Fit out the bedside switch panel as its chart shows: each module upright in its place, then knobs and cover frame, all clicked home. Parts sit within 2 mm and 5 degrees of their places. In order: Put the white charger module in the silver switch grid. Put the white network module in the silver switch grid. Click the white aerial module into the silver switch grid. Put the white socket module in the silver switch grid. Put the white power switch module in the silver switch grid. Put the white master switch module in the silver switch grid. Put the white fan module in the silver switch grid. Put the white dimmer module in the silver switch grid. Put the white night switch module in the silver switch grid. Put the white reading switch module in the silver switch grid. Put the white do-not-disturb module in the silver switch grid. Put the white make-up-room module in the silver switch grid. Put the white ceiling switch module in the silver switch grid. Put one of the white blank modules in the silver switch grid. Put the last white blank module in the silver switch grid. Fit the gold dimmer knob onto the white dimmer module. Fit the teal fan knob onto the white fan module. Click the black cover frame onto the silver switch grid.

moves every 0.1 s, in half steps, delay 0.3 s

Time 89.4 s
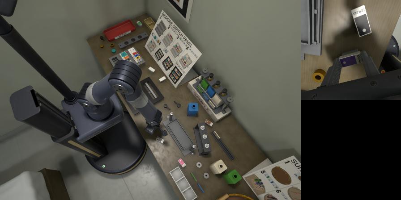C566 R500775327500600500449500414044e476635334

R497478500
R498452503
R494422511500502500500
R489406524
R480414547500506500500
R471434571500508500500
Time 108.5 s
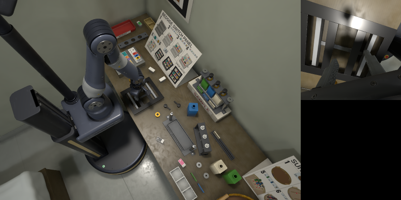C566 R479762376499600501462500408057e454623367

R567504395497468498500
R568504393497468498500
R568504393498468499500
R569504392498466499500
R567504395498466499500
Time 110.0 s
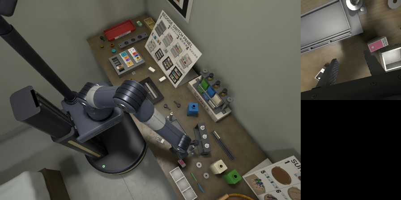C566 R533765287500600500552501414057e481646317

R512500481
R506498492500496500500
R502500497500498500500
hold
R499498502
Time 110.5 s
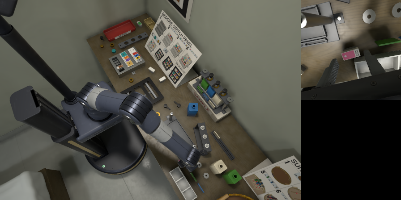C566 R539766278500600500561500420057e484653313

hold
hold
hold
hold
R498498503
hold
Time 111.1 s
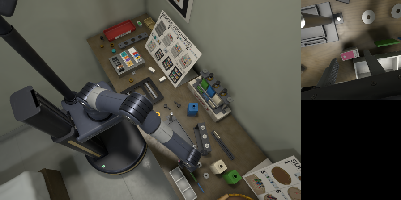C566 R540766278500600500561500420057e484653313

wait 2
R494514501
R492528501
R493534500
R494534501
R496526502
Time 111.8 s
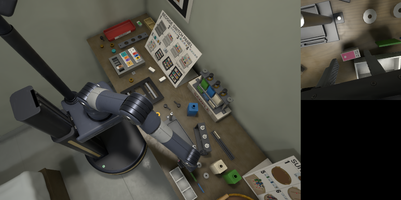C566 R539768278500600500561500420057e485653312

R499514502500500500460
R500506500500500500460
R499504502500500500460
R497502500498500499460
R497502500500500500490
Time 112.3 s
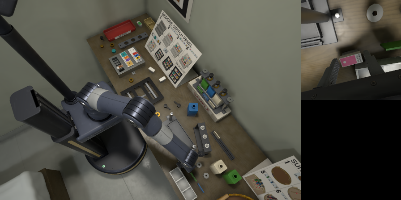C566 R538775278500600500560500420050e487657311

R497502500500500500490
R499502502500500500490
hold
hold
hold
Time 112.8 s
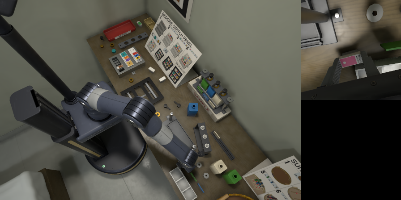C566 R538775278500600500560500420044e487657311

R499478502
R498450503
R492414511500504500500
R484394525500508500500
R471402546500516500500
R457426568500524500500
R444450588502532501500
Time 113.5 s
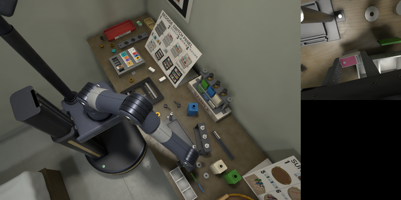C566 R538765279500600500559500420044e483651313

R436468602502536501500
R431480611502540501500
R431488611502540501500
R431496611502540501500
R431502608502540501500
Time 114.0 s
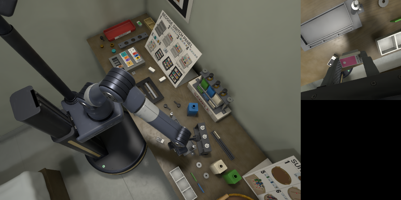C566 R524746301500600500535500406044e466629331

R431508608500540500500
R433510609500540500500
R434512608502538501500
R433516609502540501500
R434518608503540500500
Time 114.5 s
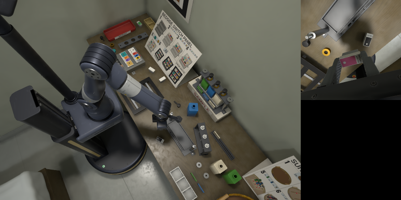C566 R507746328500600499501499400044e455622343

R431518608503538500500
R431516608502538501500
R435516606502540501500
R443516595503534500500
R454514578503528500500
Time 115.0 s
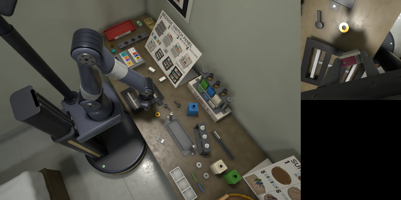C566 R489750358500600499465499406044e446619354

R468512553503520502500
R480510533502512501500
R492506514
R498502506
hold
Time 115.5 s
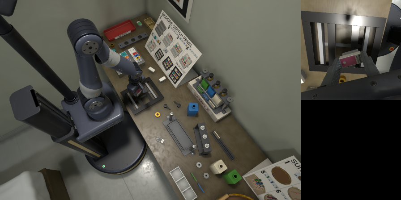C566 R475754382500600499439500421044e444619364

hold
hold
hold
R502500497
hold
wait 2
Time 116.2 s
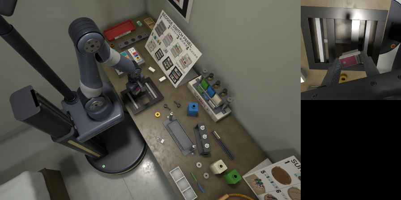C566 R474755383500600499438500422044e444619365

B500503500
B500512500
R500500500 B500524500
B499537500
B499548500
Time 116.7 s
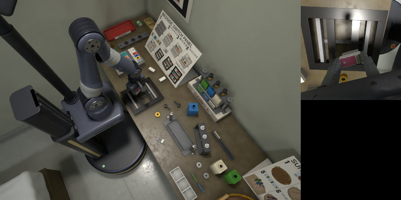C566 R474755383500600500438500422044e444619365

B500555499
B500559499
B499563500
B499561500
B499559500
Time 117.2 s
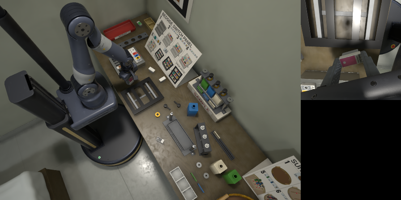C566 R462755404500600500438500422044e433619383

B499552500
B500543500
B500532499
B500521500
hold
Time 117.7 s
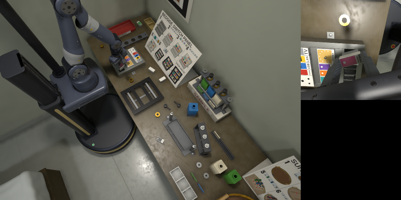C566 R445755431500600499438499422044e416619411

hold
R500500500 B500500500
R490502513500508500500
R480506530500518500500
R464508558500534500500
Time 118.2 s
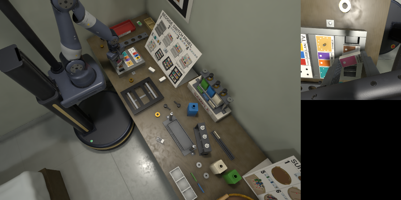C566 R442755436500600500438500422044e411619419

R451510578502546501500
R457508563503536500500
R474506538503524500500
R488504516502512501500
R494502508502506501500
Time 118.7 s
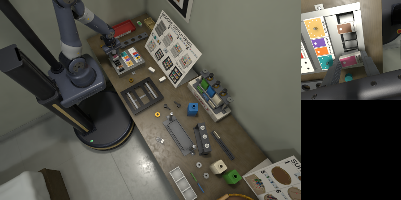C566 R433757450500600499419500441044e410620426

hold
hold
hold
R501512498
R500526500
R500536500
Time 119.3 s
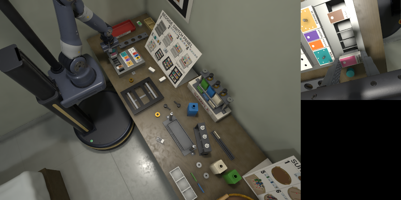C566 R430758454500600500414500448044e409621429

R498540499
R500540497
R500534497
R500516497
R500502497
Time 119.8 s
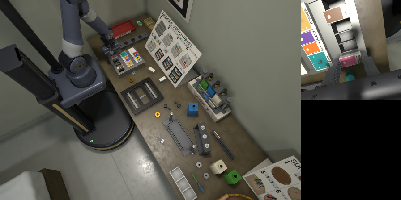C566 R430766455500600501414500448044e416626438

R500500497
hold
hold
R500500497500500500510
R500500497500500500509
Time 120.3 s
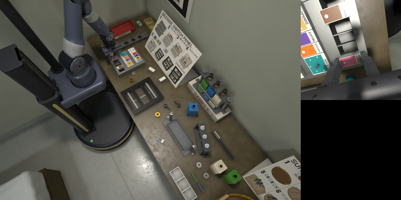C566 R430767455500600501414501448044e417627439

hold
hold
R504486505500498500500
R508464513500492500500
R516456532500482500500
R525462554500472500500
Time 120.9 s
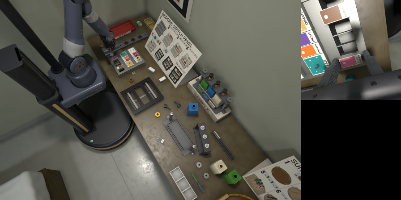C566 R430768454500600500414500448053e417627439

R533476575500460500504
R543486592500450500500
R547492603499444502500
R546498605500444500500
R548502606500442500500
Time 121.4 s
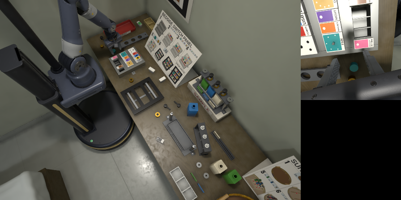C566 R437758469500600500431500428057e413625439

R546506605502444501500
R547508603503444500500
R547510603503444500500
R548512606501442498500
R547514603501444498500
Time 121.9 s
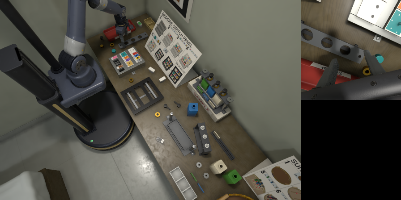C566 R449759495499600499473499404057e419634451

R547514603503444500500
R548512606502442501500
R545512599500446500500
R539512584501454498500
R529508562503466500500
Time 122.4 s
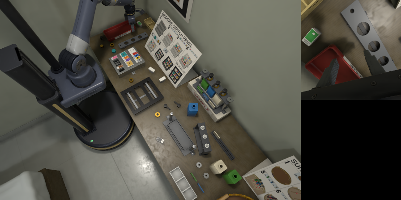C566 R462762523500600500525500403057e426651467

R517504538503480500500
R508502519503490500500
R504502508501494498500
R503500502
hold
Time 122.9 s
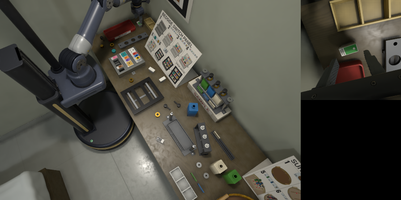C566 R471765543499600499559500419057e431671478

hold
hold
hold
R500496497
R498496496
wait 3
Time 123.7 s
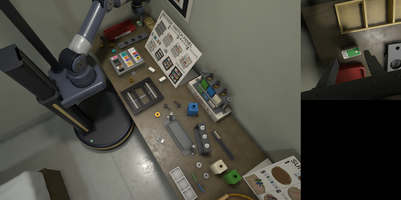C566 R472766545500600499561500421057e432672478

R501512498
R501526498
R501534498
R501534498
R500526497
R500512497501500498460
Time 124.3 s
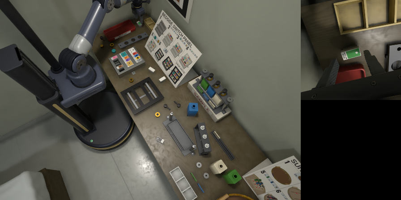C566 R472769545500600499561500421057e432674479

R500504497501500498460
R500502497502500501460
R500500497502500501460
R500500497500500500490
R500500497500500500490
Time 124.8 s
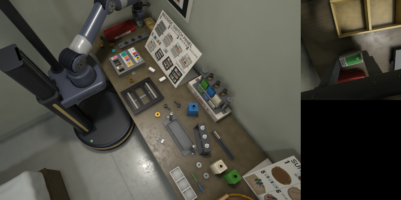C566 R472775545500600500561500421045e433677480

R500500497500500500490
hold
hold
hold
R500478497
R498450496
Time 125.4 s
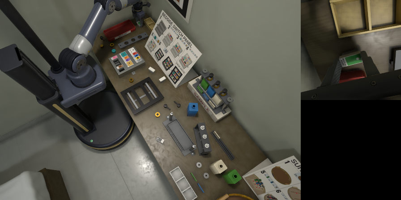C566 R472775545500600500561500421044e433677480

R494412488500496500500
R489392474500490500500
R482402451500480500500
R473428427500470500500
R463450407499460502500
R458466393499454502500
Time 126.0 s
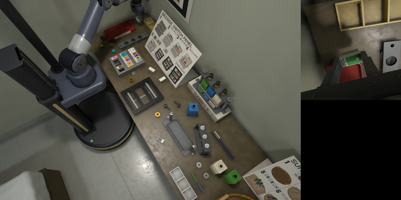C566 R471758542500600500564500423044e430665475

R455482386500452500500
R454492385500450500500
R455500386497452500500
R457506388497452500500
R455512384500450500500
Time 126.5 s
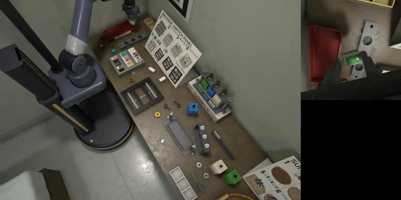C566 R461746517500600501588500452044e422640458

R455516386500452500500
R454520385500452500500
R454522388498450499500
R455522386497450500500
R455522386499452502500
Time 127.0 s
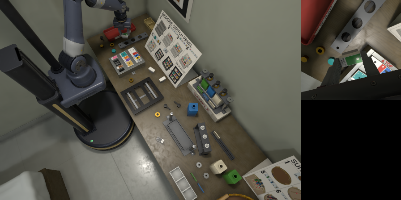C566 R447749484500600501600500501044e413625438

R462520401500458500500
R469518419498464499500
R478514446498476499500
R486510469499486502500
R495506484
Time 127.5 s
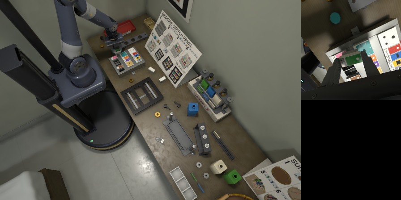C566 R437755458500600501592500540044e410621429

R499504492500498500500
hold
hold
hold
hold
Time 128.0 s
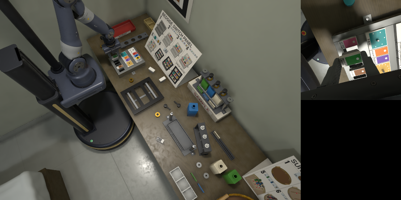C566 R433757450500600500586500551044e410620427

hold
R500500500
hold
R500500500
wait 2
R500514500
R499528502500498500500
R499536502
R499538502
R500538500
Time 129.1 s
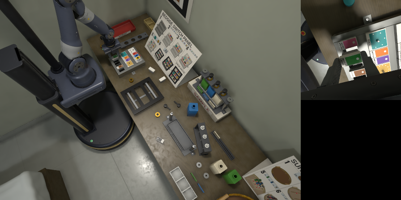C566 R433760450500600500586500551044e413622430

R500534500
R500516500
R500502500
R500500500
hold
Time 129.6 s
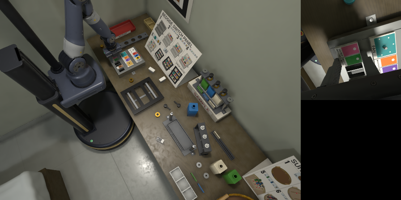C566 R433767450500600500585500552044e419626437

hold
R500500500500500500510
R500500500500500500509
hold
hold
R503494492500502500500
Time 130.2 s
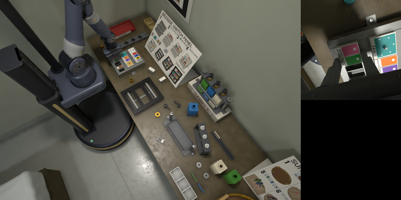C566 R433767450500600500585500552045e419626436

R509484482500504500500
R519474464500506500500
R530472443500512500500
R542476424500516500504
R551480406500520500500
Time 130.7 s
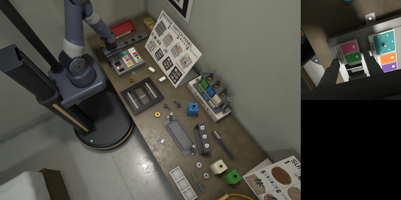C566 R434766449500600500586500551053e418625434

R558486393500522500500
R561490389498524499500
R559496392498524499500
R559498392498522499500
R561500389497522500500
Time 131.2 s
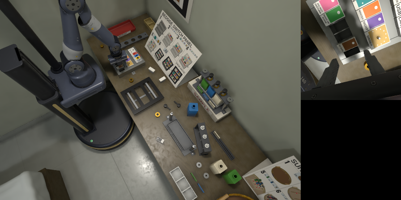C566 R448760424499600501594500535057e421621414

R563502390497524500500
R561506393498524499500
R561506389498524499500
R560506390497522500500
R561506393497522500500
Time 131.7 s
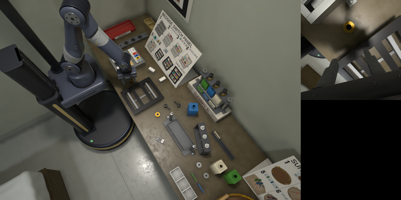C566 R464760395499600501599500513057e429625398

R562508391498522499500
R561508389498524499500
R559508392498524499500
R562508391497522500500
R562508391497522500500
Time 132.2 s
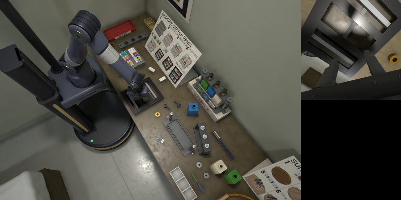C566 R478761368500600501600500494057e436631386

R561508393498524499500
R561508393500524500500
R559508394500522500500
R553506402498520499500
R545504416498518499500
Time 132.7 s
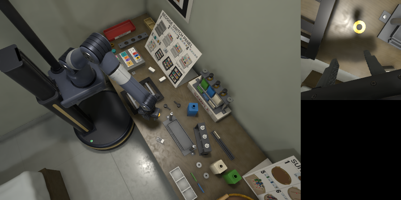C566 R494764338500600500596501472057e445644370

R535504436498514499500
R522504461498508499500
R512502481498504499500
R505500494
R501498498
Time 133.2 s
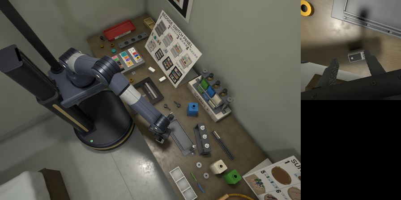C566 R508766313499600501589501455057e452663357

R500498500
R499498502500502500500
hold
hold
R496512499
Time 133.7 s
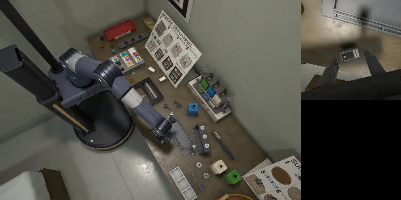C566 R509766311500600500589500454057e452664356

R494528498
R491536498
R493536500
R496526499
R497514500498502499460
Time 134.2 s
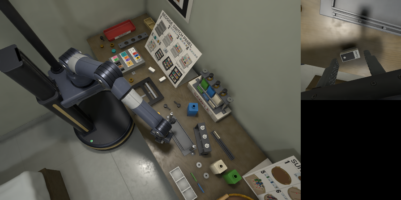C566 R509769311499600500588501453057e453665355

R497504500498502499460
R499502502500500500460
R500500500500500500460
R499500502500500500490
R499500502500500500490
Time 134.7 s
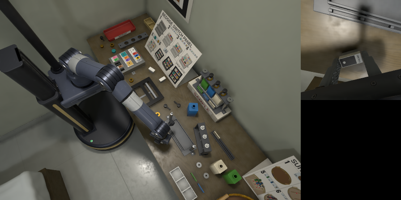C566 R508775310500600500588500453045e453668354

R499500502500500500490
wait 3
R499478502
R498450503
R493412512500504500500
R486392525500510500500
R474398548500522500500
R461424568502532501500
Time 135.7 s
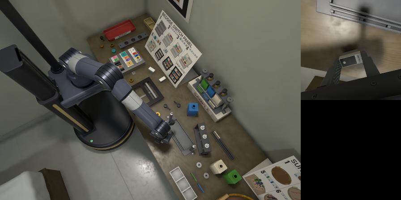C566 R508770310500600500588500453044e452665355

R450446590502540501500
R442460607500548500500
R440474613500552500500
R437484613502552501500
R438494609502550501500
